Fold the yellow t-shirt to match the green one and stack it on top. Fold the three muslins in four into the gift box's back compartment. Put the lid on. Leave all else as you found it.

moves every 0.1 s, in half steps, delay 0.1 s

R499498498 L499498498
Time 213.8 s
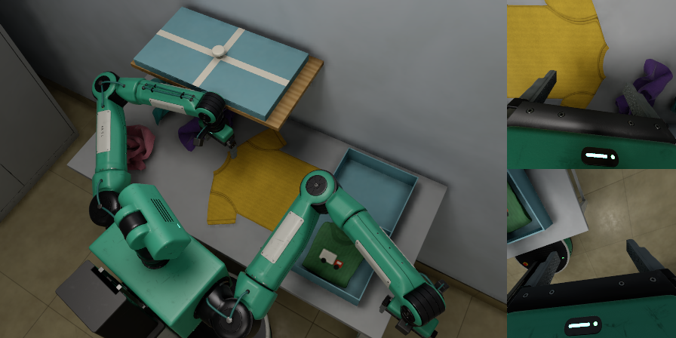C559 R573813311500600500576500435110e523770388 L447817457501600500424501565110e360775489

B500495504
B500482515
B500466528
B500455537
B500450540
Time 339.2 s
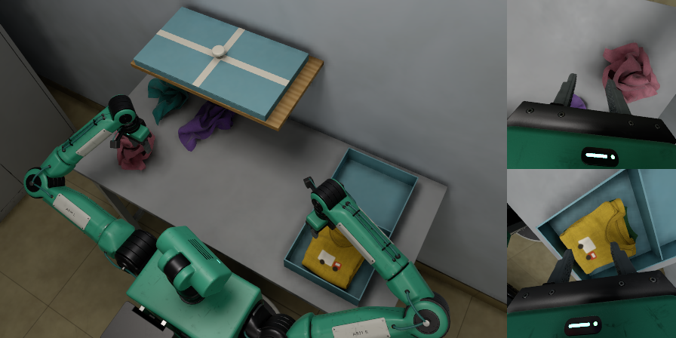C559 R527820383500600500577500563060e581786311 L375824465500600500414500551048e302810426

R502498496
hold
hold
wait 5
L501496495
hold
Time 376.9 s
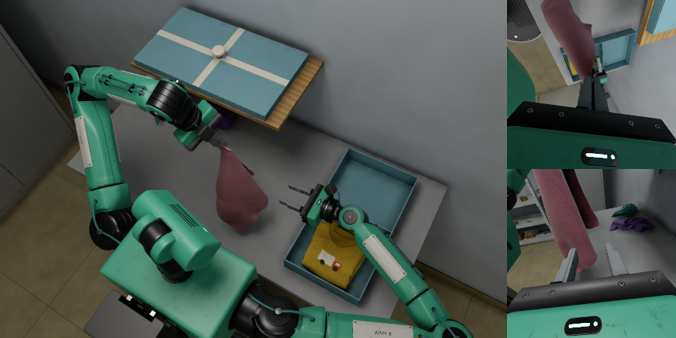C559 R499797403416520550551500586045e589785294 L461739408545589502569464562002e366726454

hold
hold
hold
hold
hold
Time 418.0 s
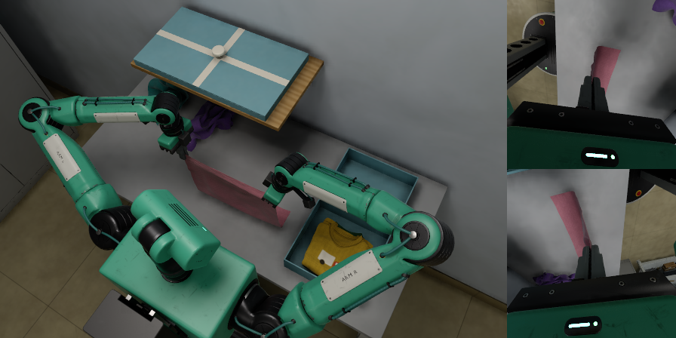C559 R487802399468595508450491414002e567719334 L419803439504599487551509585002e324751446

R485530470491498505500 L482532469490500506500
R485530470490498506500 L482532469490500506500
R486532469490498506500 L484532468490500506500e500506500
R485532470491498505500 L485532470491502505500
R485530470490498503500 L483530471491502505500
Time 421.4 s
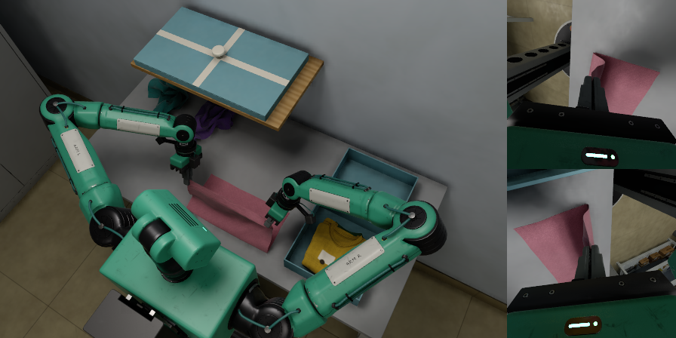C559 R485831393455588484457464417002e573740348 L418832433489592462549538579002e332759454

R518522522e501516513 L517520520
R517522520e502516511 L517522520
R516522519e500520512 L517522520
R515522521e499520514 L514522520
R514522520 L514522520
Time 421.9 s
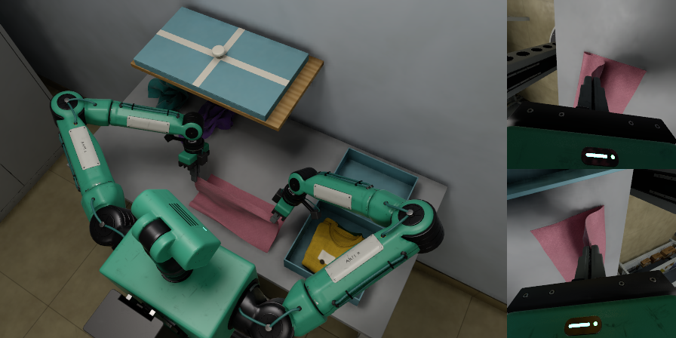C559 R489837399455588484457464417002e573745351 L422838439489592462549538579002e338760457

R514524520501500497500 L514522520502500499500
R514526520500500496500 L514524520
R511526519500500496500 L511526519504500500500
R511526519501500495500 L511526519
R512526516501498495500 L513526518503500498500
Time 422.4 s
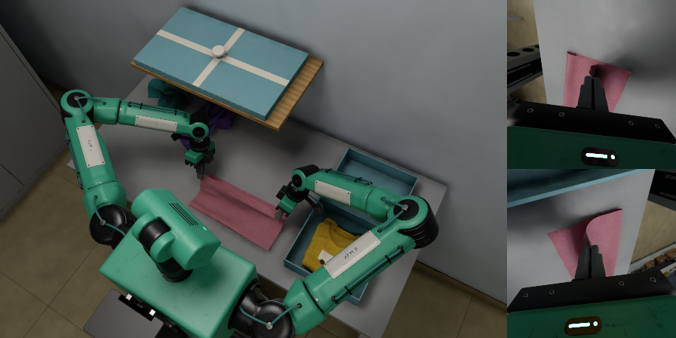C559 R493845405458589484456465417002e572749355 L426845445490593464549536579002e343762460

R512526516 L512526516
R511528515500500496500 L509528516502498499500e521506508
R511530515501500495500 L509528516503498498500
R510530513501500495500e489510520 L508528514
R509528511501500495500 L509528511503500498500
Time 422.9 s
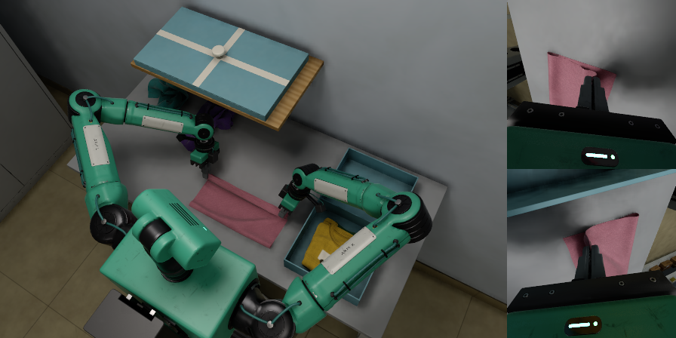C559 R496853410462591484455467417002e570753360 L429853450491594466549534580002e347764462

R506528510501500495500 L508528509503500498500
R506524506502500496500 L505522509503500498500
R505516504501500497500 L503516505
hold
hold
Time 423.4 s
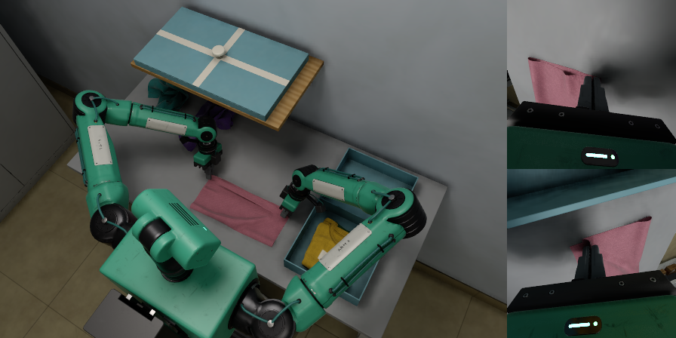C559 R497859413465593485454469417002e568755364 L430860452493594468550532581002e350767463

R501500497502500499500 L499498498
hold
hold
R502498503 L501496495
R505496509498500501512 L501494495502500499512
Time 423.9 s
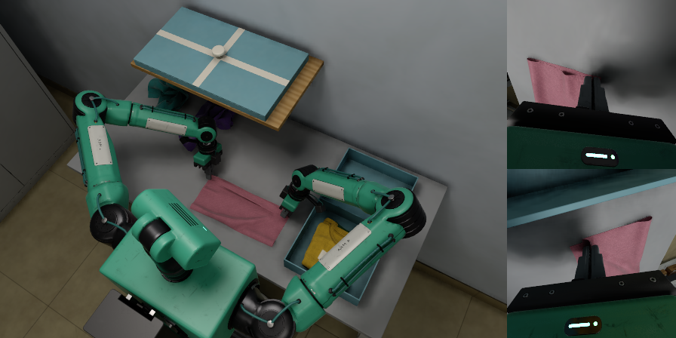C559 R497859413465593486454470416002e568755364 L430860452493594468550531581002e350767463

R506494510 L504492500
R506490510500500500520 L505492504503502501514
R506490510 L507490508
R509490511500500500513 L509490511500500500512
R509490511 L509490511
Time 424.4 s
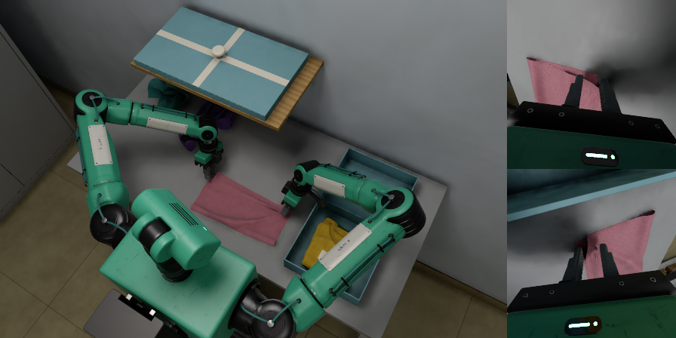C559 R499857416465593485454469417037e568755364 L432858454493595469550530581037e351766464

R508490509 L507490512
R503494505
hold
R501498497
hold
R502496499502500499500 L502496499
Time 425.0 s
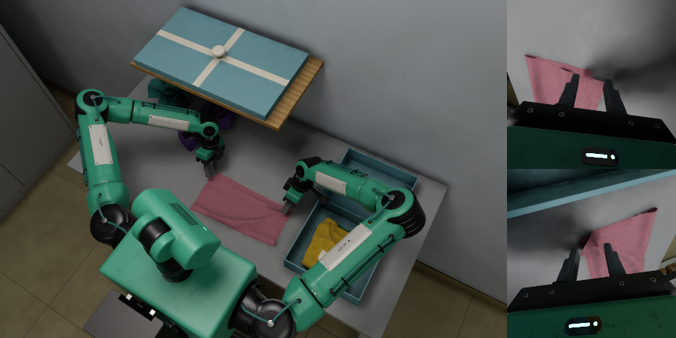C559 R500856418465592485454469417040e568756364 L433857456493595469550530581040e352766464

R503486501509500495500 L503486501509500495500
R504474502517502490500e493458492 L503474501516498491500e481482491
R502466503521502488500e489448490 L500468500519498489500e475478489
R501466502519502489500e489450490 L500466500519500489500
R501468497517504490500e488456491 L498468497517500490500
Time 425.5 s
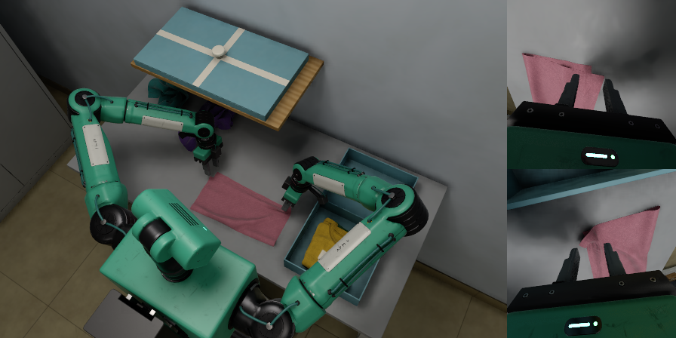C559 R501850419472596496452482414040e567748363 L433851456500598480551518584040e348763462

R498468492517504490500 L496470489517498490500
R494470485517502490500 L492470482517498490500
R489472481516502491500 L490472478516500491500
R494482485 L493482483509500495500
R499492494503500498500
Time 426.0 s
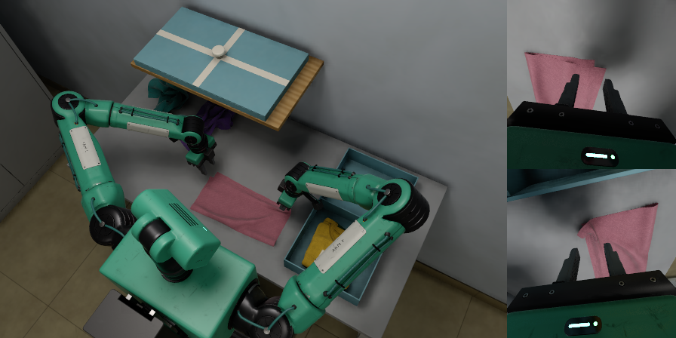C559 R499843417480597511449500414040e563733359 L431844453509599494551500586040e338760458

L502498499500500500500
hold
hold
hold
R499498498
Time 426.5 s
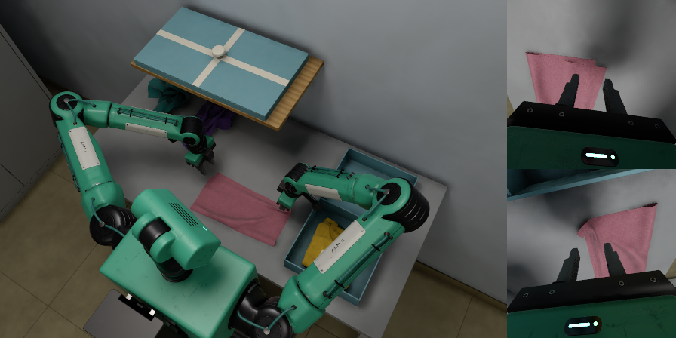C559 R499842417481597512449500414040e562732358 L431843453509599495551500586040e337760457

hold
hold
hold
R499500498499500498500 L502500499500506500500
R501502497499498498500 L503502498503514501500
R502504499499498498500 L506506499504522500500
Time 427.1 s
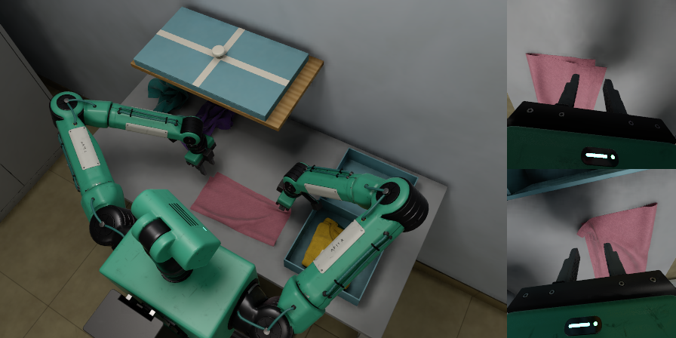C559 R499843417481598511449500414040e562732359 L431844453509599494554500584040e338760457

R503506501499498498500 L508506498504528500500
R503508501500496496500 L506506499504530500500
R502508499500496496500 L507508500504532500500
R502508499498496497500 L509508499504534500500e521496508
R502508499 L510508497504534500500
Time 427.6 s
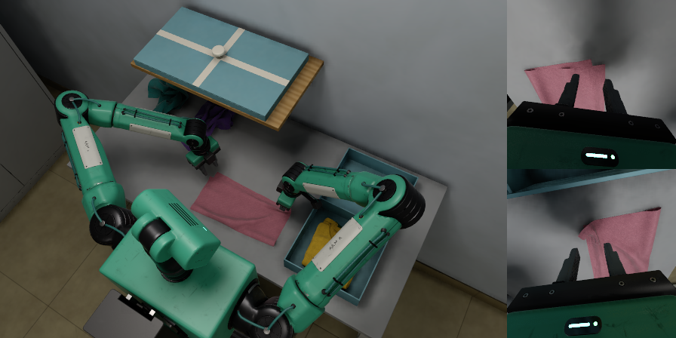C559 R500845417484598510451501413040e561733361 L433846453508600496575497567040e340761459

R504508500499498498500 L510508497505534501500
R504508500500496496500 L508508498505534501500
R502508499500496496500 L507508500504532500500
R500508500498496497500 L507508500504532500503
R503508501 L508508498504534500500
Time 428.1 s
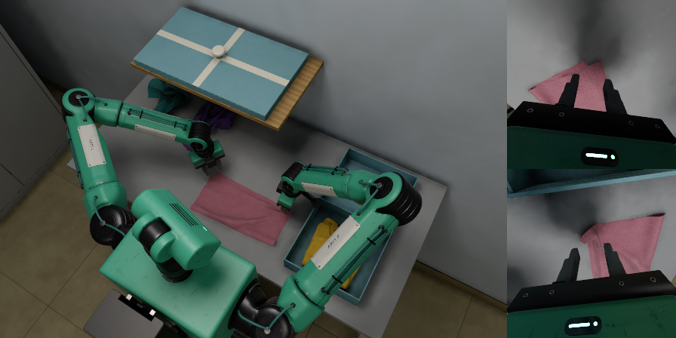C559 R500847418486599508454501411040e559734363 L436849454506600498592495540040e345761460

R503508501501498497500 L508508498504534500500e517498506
R503508501500496496500 L509508499504532500500e517496506
R503506501 L509508499503532501500e523498507
R503506501499496498500 L508508498501534502500
R503506501498496497500 L510508497502534503500
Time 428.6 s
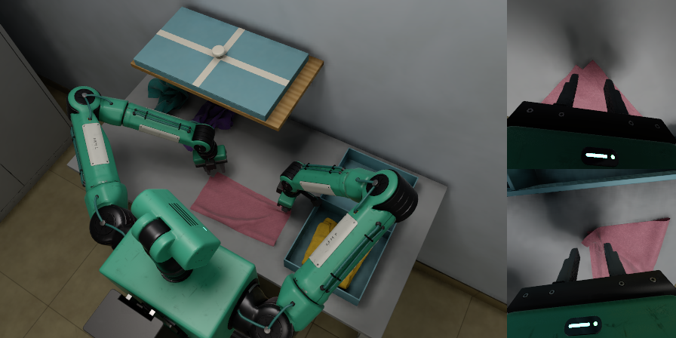C559 R501850419489599507457501410040e558735366 L438852454506600500599494509043e349760462

R502504503498496497500 L510508497502534503500
R502504503501496497500 L511506498501534502500
R501504502501496497500 L511506498501532502500
R501504502498496497500 L510506497502532503500
R502506503498494497500 L508508498502534503500
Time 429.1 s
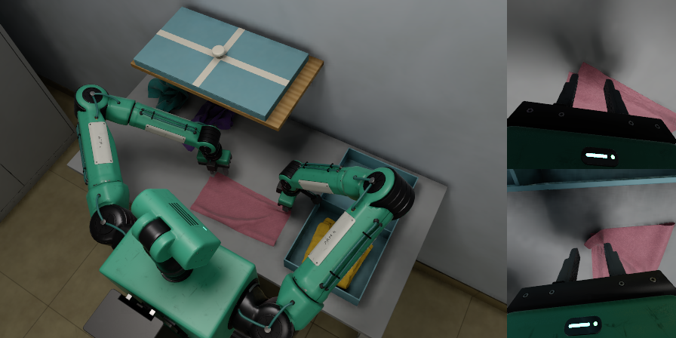C559 R501851420492600505461501408040e557736368 L440854454503600500597497477043e354761464

R501508502 L506510499501534502500e519498505
R502510499501496497500 L503510498499532503500
R502512499500496496500e489506513 L503510498499530503500
R502520499e490512518 L501514497501518502500
R499528498e496520516 L499518498
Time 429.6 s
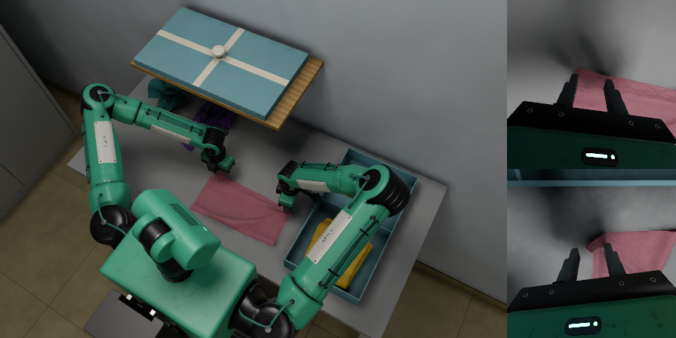C559 R502854421495600504464502407040e555737370 L442858454500600499586500450043e358761465

R500528496e503528512 L501514497
R501522497e508530507 L501510497
R501512497e508520502 L501504497
Re502512503
L499498498500502500500
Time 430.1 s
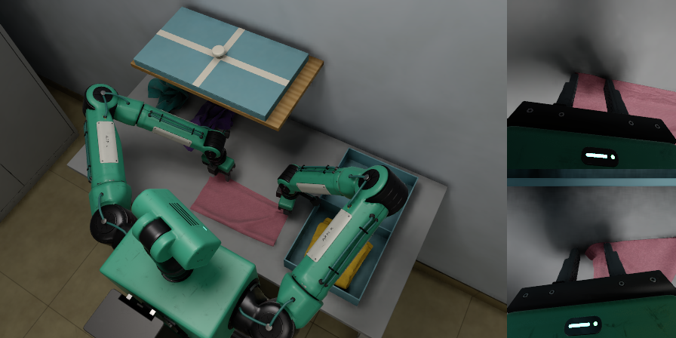C559 R502860421495600504464501407040e555742373 L442861454500600500586500449043e359763466

hold
hold
L501498497
hold
hold
R502500499
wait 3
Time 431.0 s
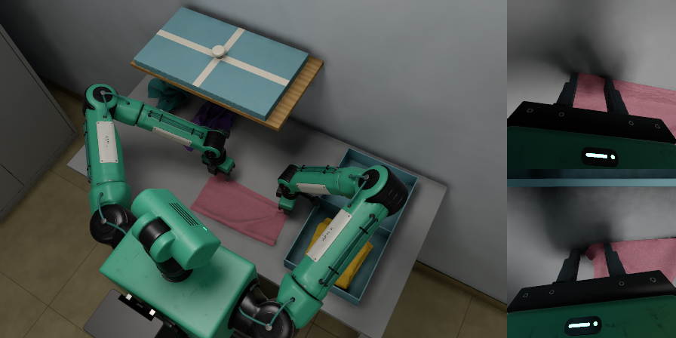C559 R502861421495600504464501407040e555743373 L442861454500600500586500449043e359763466

L501500497
L501502497
L501504497
L499504498500500500497
L499502498
L499504498
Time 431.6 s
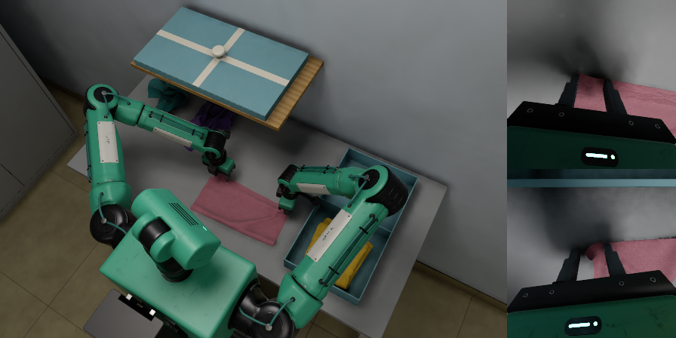C559 R502861421495600504464501407040e555743373 L442862454500600500586500448040e360763466

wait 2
L501504497
L502502496501500502503
L504502495501500502494
L507504496
L504504495502498499490
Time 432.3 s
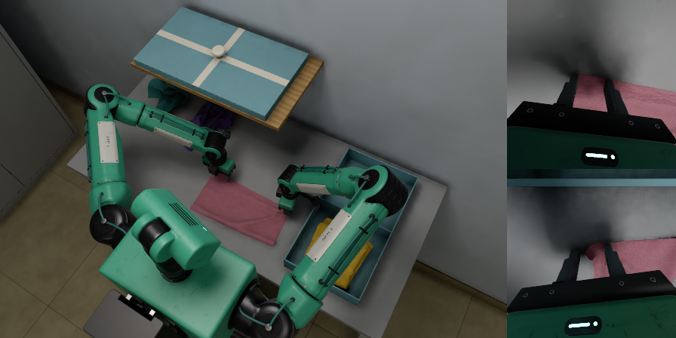C559 R502861421495600504464501407040e555743373 L442862453500600500586500448039e361763466

L504502495502498499493
L504502495500500500490
L504504495
L506504494501500502492
L508502493
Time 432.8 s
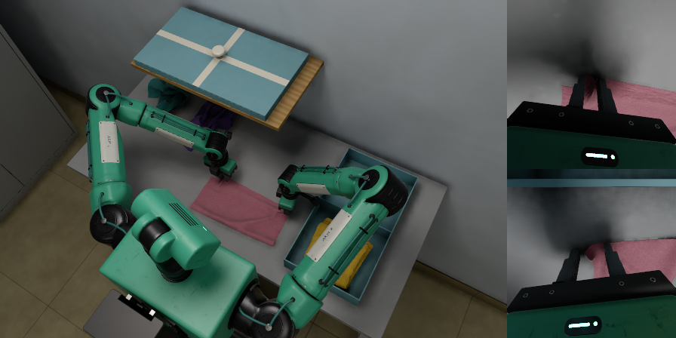C559 R502861421495600504464501407040e555743373 L444862453501600500586499449019e362764466

L508502493500500500494
L504504495500500500494
hold
hold
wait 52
R499498494
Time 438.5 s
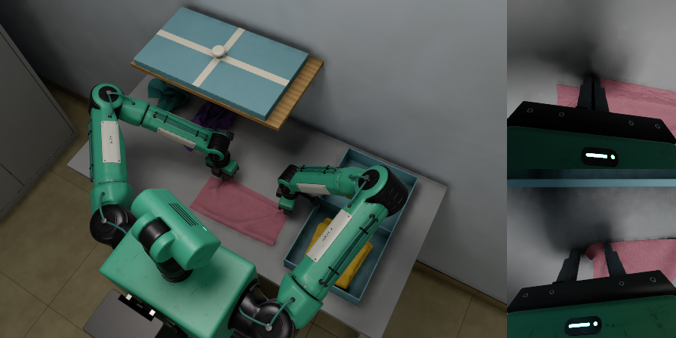C559 R502861421495600504464501407040e555743373 L445862452500600500586500449002e363764467

R497498490500500500491e511516496
R497498490e518522492
R498500489500500500490e517520493 L501502497
R498498489
R496498489500500500490
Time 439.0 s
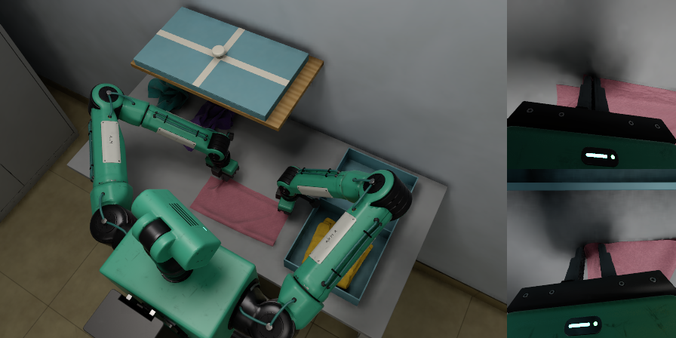C559 R502861419495600503464501407023e558745372 L445862452500600500586500449002e363764467

R494498490500500500490e508512498
R497500490e513516495
hold
hold
hold
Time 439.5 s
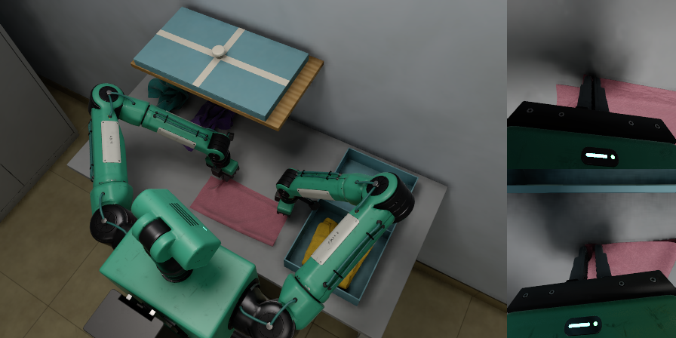C559 R501861417495600503464501407013e560747371 L445862452500600500586500449002e364764467

R499498498500500500494
R500498496500500500494
R500500496
R501500497501500502495
hold
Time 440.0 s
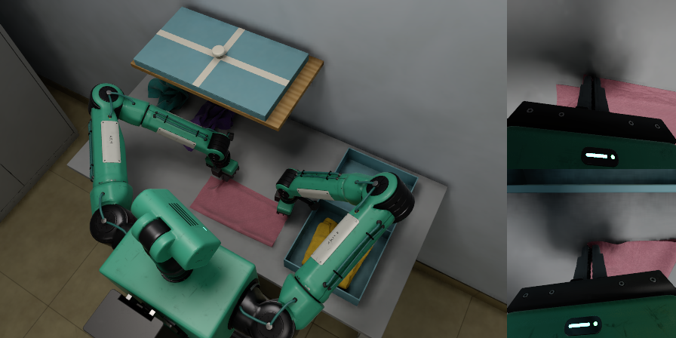C559 R501860417495600503464501407004e560747371 L445862452500600500586500449002e364764467

R501500497500500500500
R499500498
hold
hold
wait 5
R498494497498498501500 L498494497
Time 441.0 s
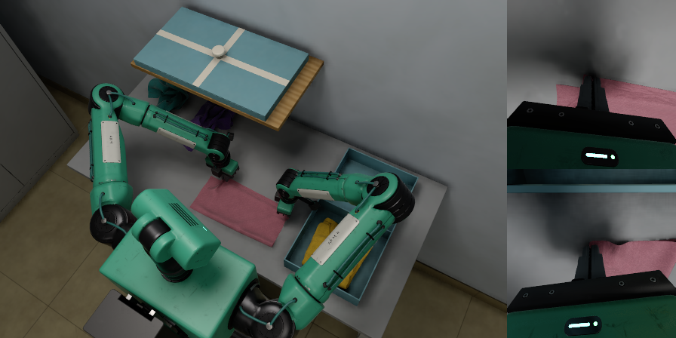C559 R501860417494600503464501407002e560747370 L445862452500600500586500449002e364764467

R496486493497496502500 L496484493498500501500
R494474490498496504500 L494470490495500503500
R494468485496496505500 L489460485495500503500
R493466483493494504500 L489456481495502503500
R490466483493492504500 L489456481493502504500
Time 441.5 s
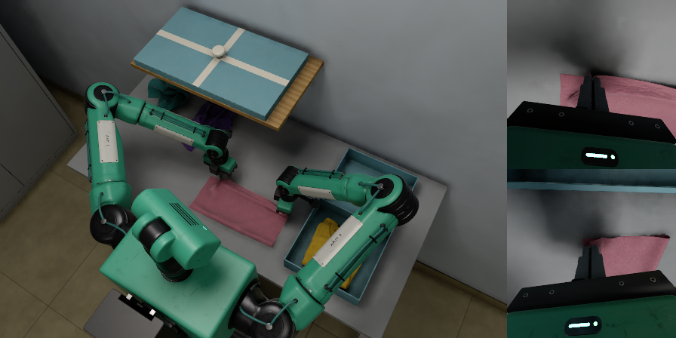C559 R499855415492600500468497405002e561745368 L443856449498600497586500449002e361761466

R489466481493494504500 L487458482491500505500
R488466479493494504500 L485458479492500507500
R487464478494494506500e504486486 L485458474494500506500e492478493
R486464476494494506500e504486486 L484458472493500504500e489478493
R485464474493496504500 L483460471493500504500
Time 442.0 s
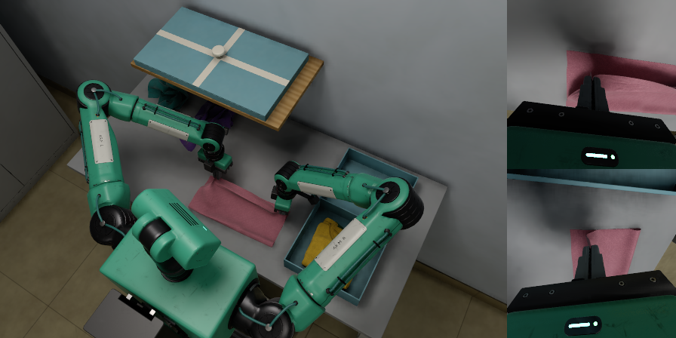C559 R496846410488599493474490404002e563742364 L439844444494599490586500448002e357757464

R484466472493496504500 L482462469493500504500
R483470471493496504500 L479466468493500504500
R483474471494494506500 L478468466493500504500
R482476469494496506500 L479472464493500504500
R484480468493498504500 L479478464491500505500
